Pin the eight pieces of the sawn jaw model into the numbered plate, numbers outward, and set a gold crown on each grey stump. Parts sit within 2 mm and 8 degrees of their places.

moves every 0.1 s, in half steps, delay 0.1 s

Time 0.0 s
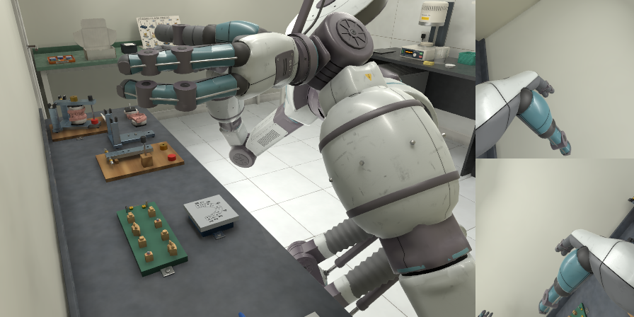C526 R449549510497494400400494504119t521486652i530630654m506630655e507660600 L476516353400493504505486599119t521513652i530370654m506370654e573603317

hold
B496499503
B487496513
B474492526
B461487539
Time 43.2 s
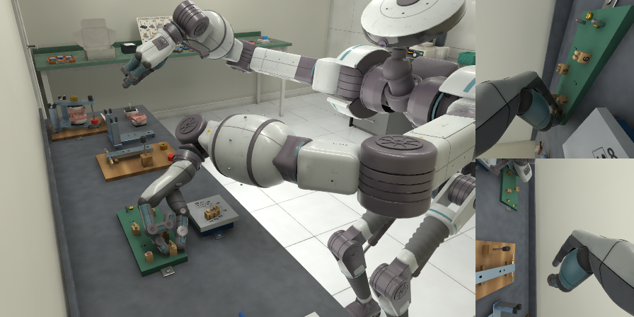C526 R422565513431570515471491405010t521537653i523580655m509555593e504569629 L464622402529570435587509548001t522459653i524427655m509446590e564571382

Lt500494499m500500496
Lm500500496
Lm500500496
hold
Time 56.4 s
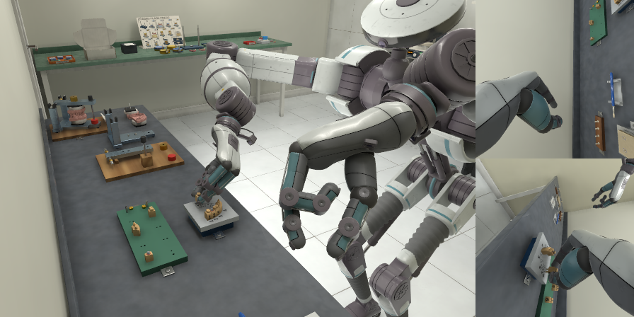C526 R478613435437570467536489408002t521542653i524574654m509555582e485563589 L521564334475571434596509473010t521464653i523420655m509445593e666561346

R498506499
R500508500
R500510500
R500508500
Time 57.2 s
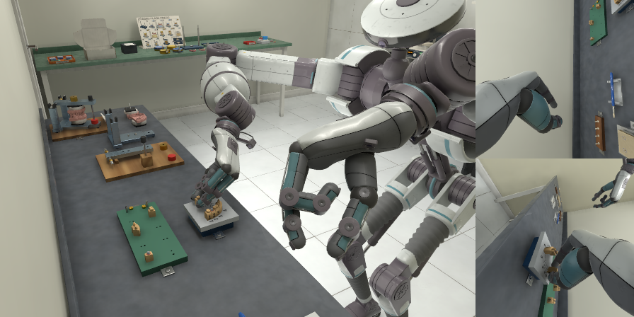C526 R478615434437569466536487408002t521542653i524574654m509555582e485566589 L521564334475571434596509473010t521464653i523420655m509445593e666561346

R500502500t500501500i500499500
R500504500t500499500i500501500
R500504500
Rt500499500i500501500
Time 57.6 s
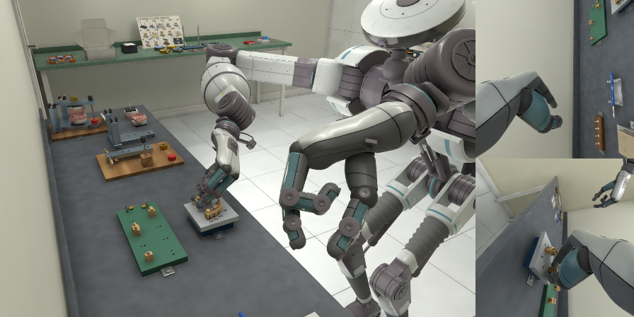C526 R478616434437569466536488408003t521541653i524575655m508555582e485566589 L521564334475571434596509473010t521464653i523420655m509445593e666561346

R500502500t500499500i500502500
R500500500t500497500i499503500
R500496500t500497500m500500501
R500484500t500497500m500500503
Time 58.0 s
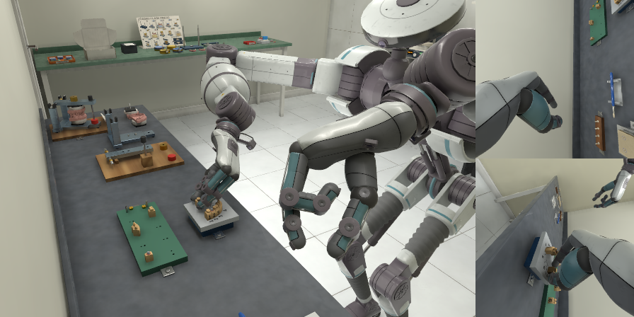C526 R478616434437569466536487408007t521539653i524577655m508555582e485567589 L521564334475571434596509473010t521464653i523420655m509445593e666561346

R500474500500502500500i500502500m500501505
R499470494500506500500t501499500m500501505
R497472488501510498500i500501500m500501505e496482482
R492478477501518498500m500500503e491486461
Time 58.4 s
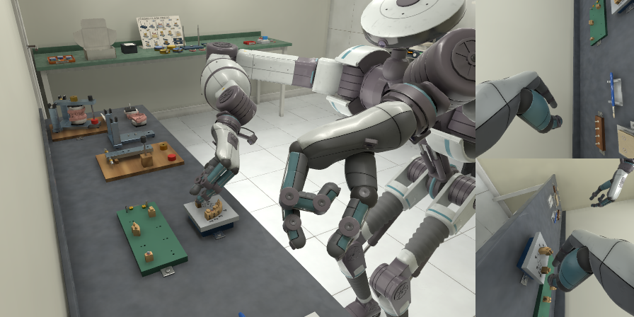C526 R478611434436569467534487407010t521537653i524580655m509555587e485564589 L522564334475571434596509473010t521464653i523420655m509445593e666561346

R485480469500528497500m500500503e488492442
R484486458500538497500e484498421
R480490450500544497500m500500502e485494399
R476494442501550498500
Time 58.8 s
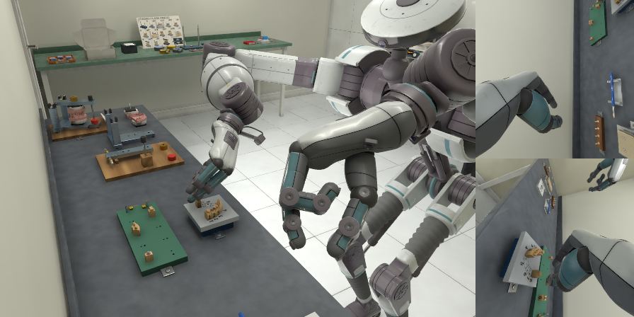C526 R474607426432571484510487401010t521537653i524580655m509555591e482562573 L521564334475571434596509473010t521464653i523420655m509445593e666561346

R474498438501554498500m500499502
R472502434501558498500
R470504430500562497500e509494347
R468506429500562497500e520492343
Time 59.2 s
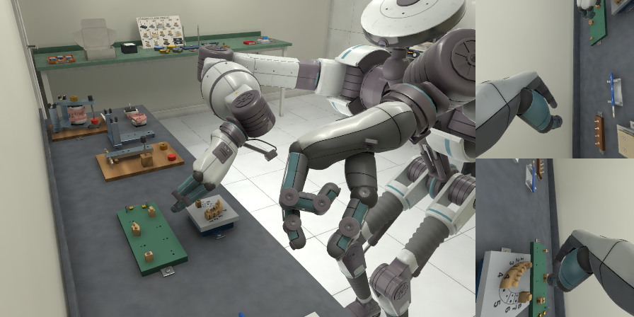C526 R469607417432573508476488404010t521537653i524580655m509554593e481562553 L521564334475571434596509473010t521464653i523420655m509445593e666561346

R467506431501562498500
R467510433501560498500
R468512436501558498500
R470514440501554498500e548512371
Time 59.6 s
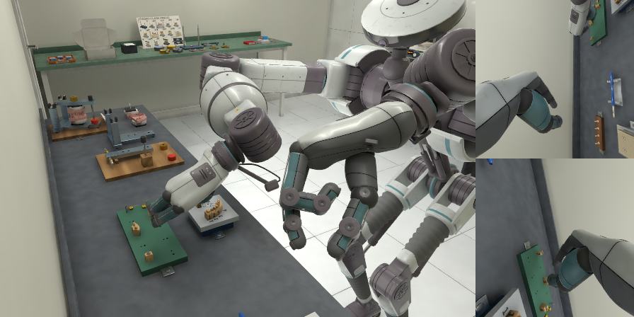C526 R462609404443575535438489422010t521537653i524580655m509554593e486562523 L522564334475571434596509473010t521464653i523420655m509445593e666561346

R472516447501548498500e551512381
R476516455500540500500e548514401
R479516465500534500500e546514415
R486516475500524500500e535514439
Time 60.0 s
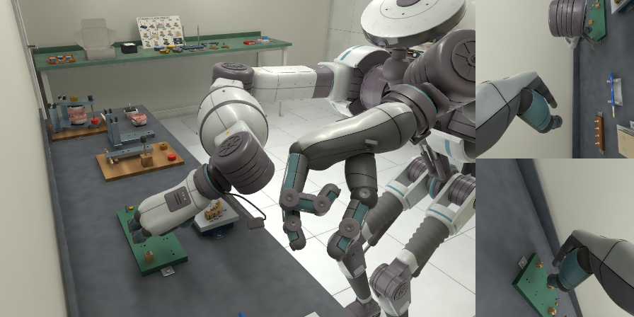C526 R458612395459575551416491446010t521537653i524580655m509554593e495565499 L522564333475571434596509473010t521464653i523420655m509445593e666561346

R491516486500514500500
R495512494500506503500
hold
hold
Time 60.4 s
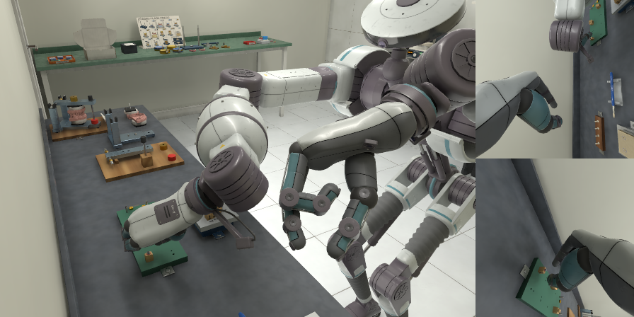C526 R456614392464575555411491454010t521537653i524580655m509554593e501567490 L521564334475571434596509473010t521464653i523420655m509445593e666561346

hold
R498512499
R498524499t500502500i500499500
R498532499
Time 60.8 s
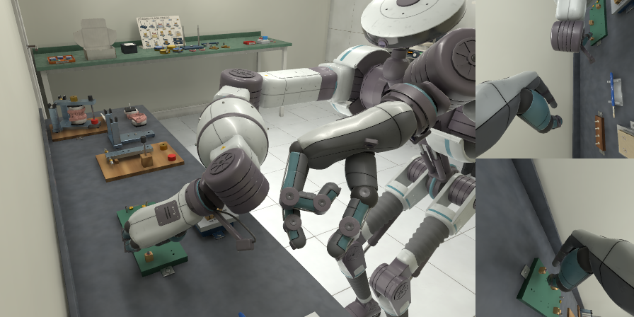C526 R456615392464575555412491454010t521537653i524580655m509554593e501567490 L522564334475571434596509473010t521464653i523420655m509445593e666561346

R500526500t500505499i500495499m500500497
R500520500t500501500i500498500m500501500
R500514500t500502500i500498500m500500499
R500508500t500498501i500501501m500500502
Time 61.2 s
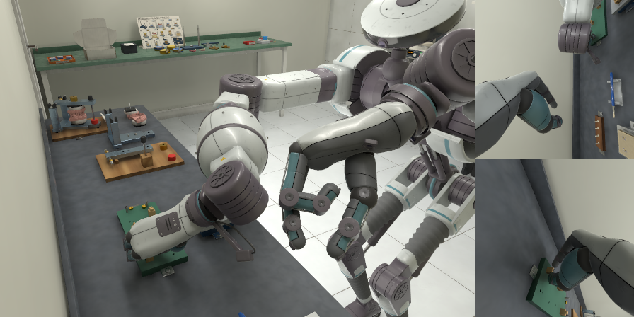C526 R456620392463575555412491454005t522540653i524577654m509555592e501571490 L521564334475571434596509473010t521464653i523420655m509445593e666561346

Rt500499500
Rt500501500i500499500m500500501
Rt500505500i501495500
Ri501494500
Rt500505500i501495500
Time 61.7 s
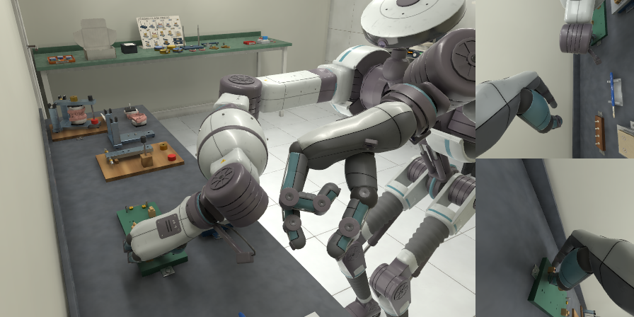C526 R456621392463575555412491454003t522542653i524575655m509554593e501571489 L521564334475571434596509473010t521464653i523420655m509445593e666561346

Rt500503499i500497499m500500499
Rt500505498i500495498m500499496
hold
Rt501508498i501493498m500500496
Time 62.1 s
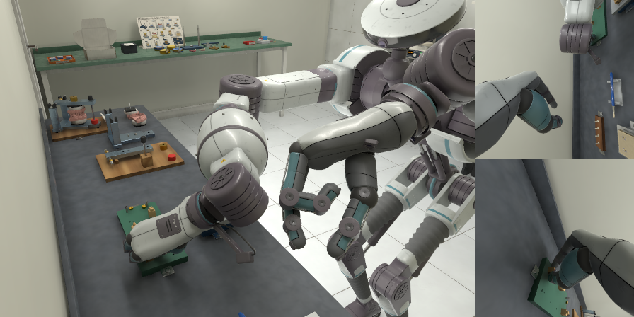C526 R456621392463575555412491454001t521542653i524574655m509554591e501571489 L521564334475571434596509473010t521464653i523420655m509445593e666561346

Rm500500496
hold
Rm500500496
hold
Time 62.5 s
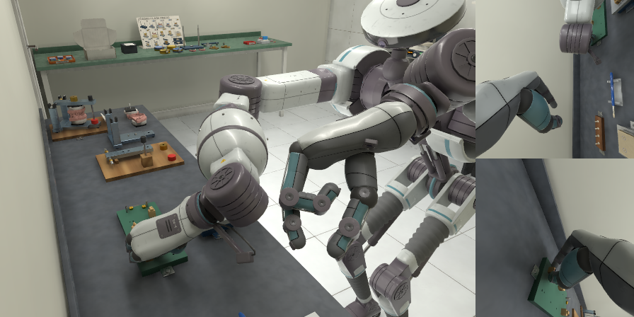C526 R456621392463575555412491454001t521543653i524574655m509554586e501571489 L521564334475571434596509473010t521464653i523420655m509445593e666561346

R500496500
R500490500m500501498
R500480500
R500470500
R502464504498498499500
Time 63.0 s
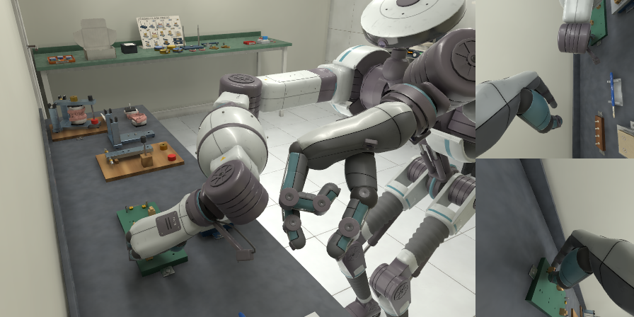C526 R456619392463575555412491454001t521543653i524574655m509555583e501570490 L521564334475571434596509473010t521464653i523420655m509445593e666561346

R506468509498492499500e487474520
R511470518500484500500
R520472530500474500500
R528474543501466498500
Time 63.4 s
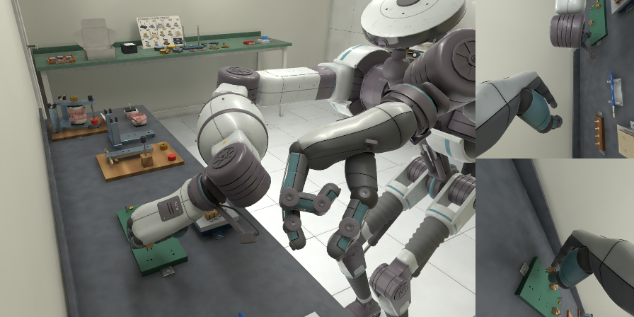C526 R458612394459575552415490447001t521543653i524574655m509555582e496565498 L521564334475571434596509473010t521464653i523420655m509445593e666561346

R534472555501458498500
R539474561501450498500e450476625
R543476569501446498500e453478637
R545480573501442498500e459486646
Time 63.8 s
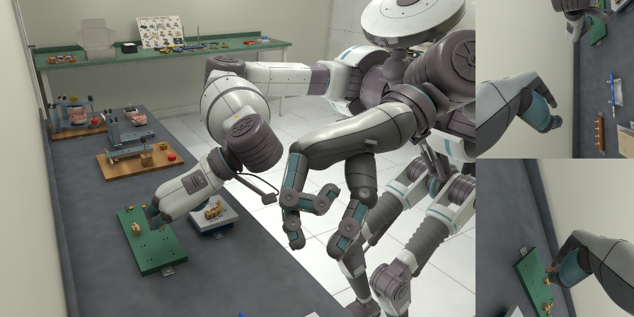C526 R463607403447575540432491427001t521543653i524574655m509555582e488561514 L521564334475571434596509473010t521464653i523420655m509445593e666561346

R546484576501440498500e466494654
R544490578501438498500e474504655
R543496577500440497500e484510652
R540502574500442497500e494512645
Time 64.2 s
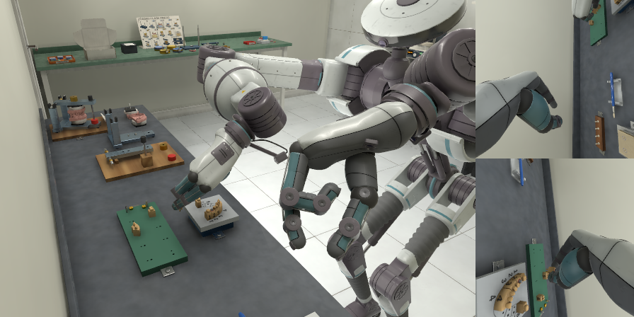C526 R473604418434574512473492404001t521543653i524574655m509555582e481560551 L521564334475571434596509473010t521464653i523420655m509445593e667561346

R538508570501446498500
R532514561501452498500
R527524550502458497500
R519532539502468497500
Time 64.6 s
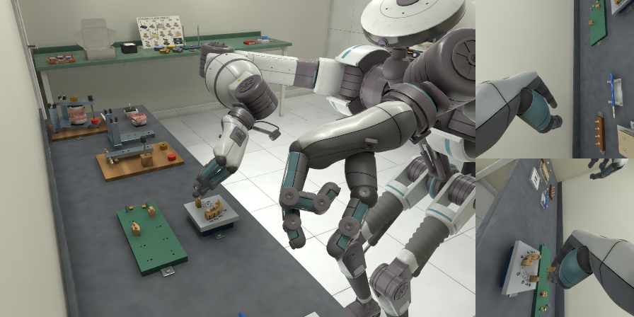C526 R479605430433574491505492400001t521543653i524574655m509555582e481562571 L522564334475571434596509473010t521464653i523420655m509445593e667561346

R513540527501478498500
R506538515500488497500e505514531
R504522505e502504514
R500504500e500500503
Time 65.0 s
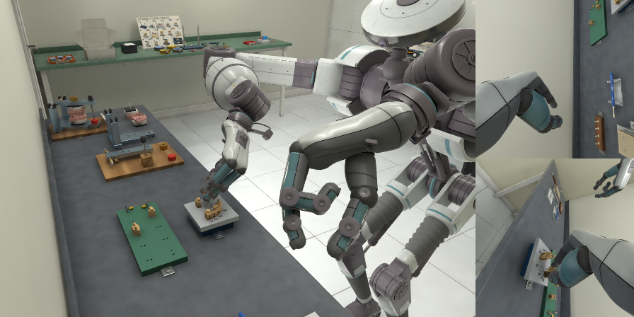C526 R483612435437575481521493403001t521543653i524574655m509555582e483567582 L521564334475571434596509473010t521464653i523420655m509445593e667561346

hold
hold
hold
hold
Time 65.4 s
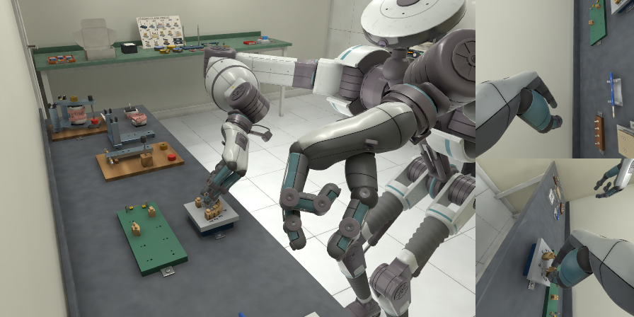C526 R483612435437575480522493403001t521543653i524574655m509555582e483567583 L521564334475571434596509473010t521464653i523420655m509445593e666561346

R494502498502498501500
R490502497504498501500
R487502498506500502500
R491502498
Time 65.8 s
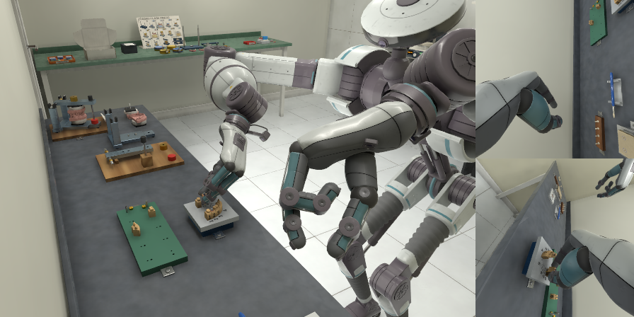C526 R481613435437575481523494403001t521543653i524574655m509555582e483566582 L521564334475571434596509473010t521464653i523420655m509445593e666561346

R496504499
R498504499
R500508500
R500510500t502507498m500500499
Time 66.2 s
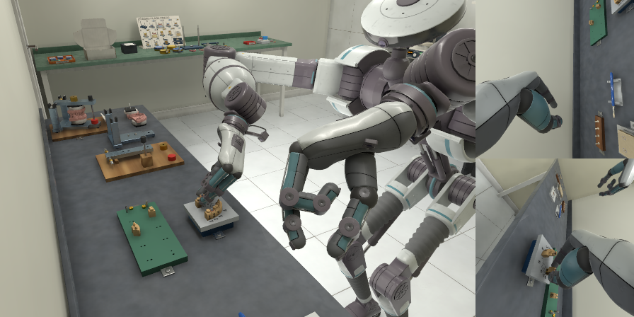C526 R480613435436575482522496403001t521543653i524574655m509555582e483566581 L521564334475571434596509473010t521464653i523420655m509445593e666561346

hold
R500502500
hold
hold
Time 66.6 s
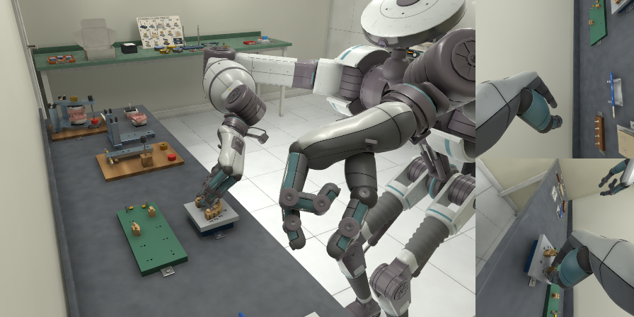C526 R480615435436575482522496403001t522543653i524574655m509555582e483567581 L521564334475571434596509473010t521464653i523420655m509445593e666561346

R500502500t501503499i501496499
R500506500t500501500i500499500
R500506500t500499500i500501500
R500504500
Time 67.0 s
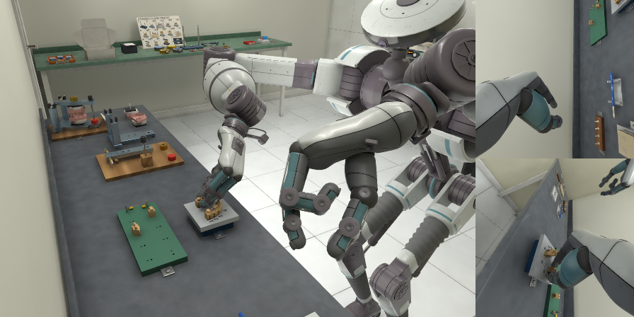C526 R480615435436575482522496403003t522542653i524574656m509555582e483567581 L521564334475571434596509473010t521464653i523420655m509445593e666561346

R500502500t500499500i500501500
Rt500499500i499501500
Rt500495500i499506500m500500501
R500496500i499505500m500500503
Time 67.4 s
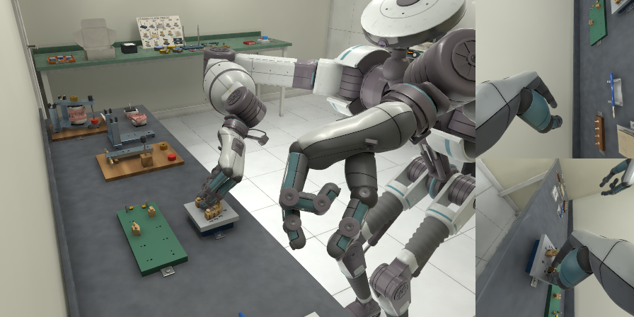C526 R480616435436575482522496403006t521540653i523577655m509555582e483568581 L521564334475571434596509473010t521464653i523420655m509445593e666561346

R500486500
R500474500m500498506
R497472500500504500500m500499505
R491478498500512497500i500499499m500499505
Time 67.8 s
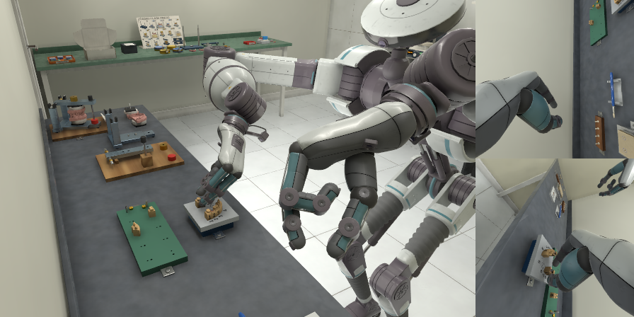C526 R480612435436575483521496402010t521536653i523581656m509553588e483566581 L521564334475571434596509473010t521464653i523420655m509445593e666561346

R484484495496522495500e497490480
R475486494495530494500m500500503
R466490492496540492500
R460492490494546491500m500501502
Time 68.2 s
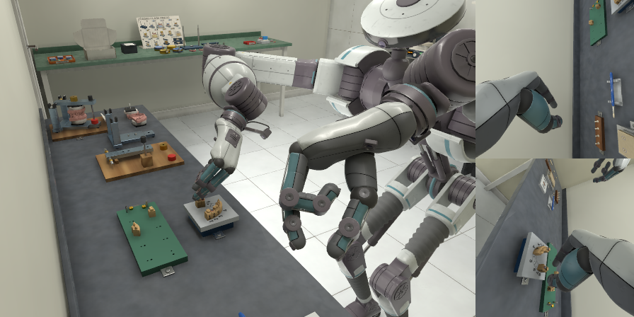C526 R476609435437577491506493400010t521536653i523580655m509553591e482564578 L521564334475571434596509473010t521464653i523420655m509445593e666561346

R456496489494552491500e493496442
R453498490493558490500e494494438
R448498489493562490500e494498431
R446504490493562490500e496500428
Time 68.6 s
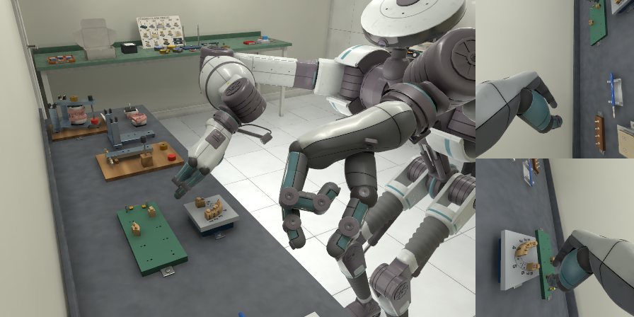C526 R467608433444582510468489406010t521536653i523580655m509554592e481564568 L521564334475571434596509473010t521464653i523420655m509445593e666561346

R446506490493562490500
R447506491494560491500
R450510493494556491500
R453510493494552491500e502506440
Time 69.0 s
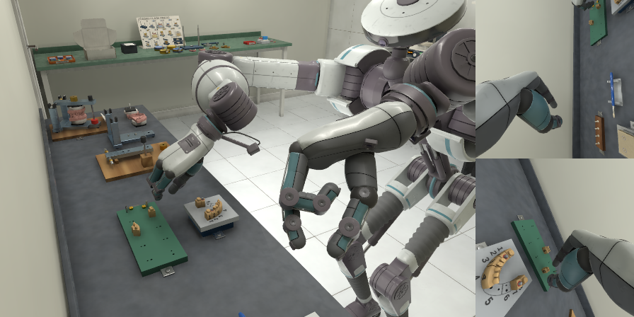C526 R456610432460587528428490431010t521536653i523580655m509554592e480566551 L522564334475571434596509473010t521464653i523420655m509445593e667561346

R459512495496544492500e504504448
R466514495496536495500e504506458
R475514497497526498500
R486516499498518499500
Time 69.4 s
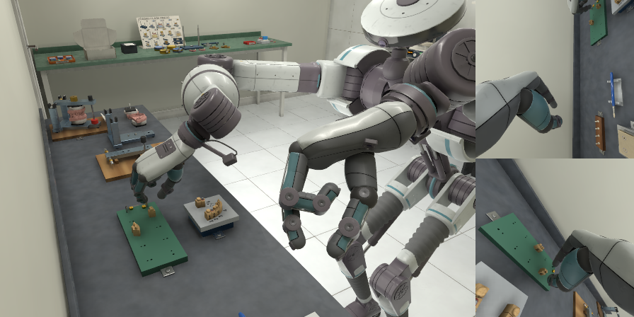C526 R450612431472590534413492451010t521536653i523580655m509554592e481566543 L521564334475571434596509473010t521464653i523420655m509445593e666561346

R492510501
R497504500500502500500
R500500500500500500500
hold
hold
